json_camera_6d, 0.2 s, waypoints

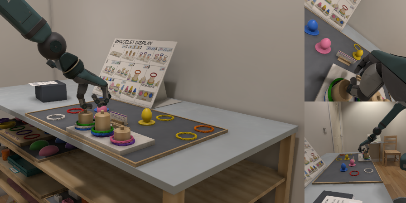R -176 25 1025, 2 96 29, 88 -15 45, 6, tips 17 32 106, 18 62 108, 6 43 74. Base. Camera 1135, 0 -97 -23
{"arm": {"position": [-0.176, 0.025, 1.025], "rotation": [-0.474, -0.248, 0.845, 0.880, -0.154, 0.448], "gripper": 0.006, "thumb": [0.017, 0.032, 0.106], "index": [0.018, 0.062, 0.108], "middle": [0.006, 0.043, 0.074]}, "base": [0.000, 0.000, 0.000]}

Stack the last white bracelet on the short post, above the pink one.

{"arm": {"position": [-0.176, 0.018, 1.024], "rotation": [-0.478, -0.243, 0.844, 0.878, -0.148, 0.455], "gripper": 0.006, "thumb": [0.017, 0.032, 0.106], "index": [0.018, 0.062, 0.108], "middle": [0.006, 0.043, 0.074]}, "base": [0.000, 0.000, 0.000]}
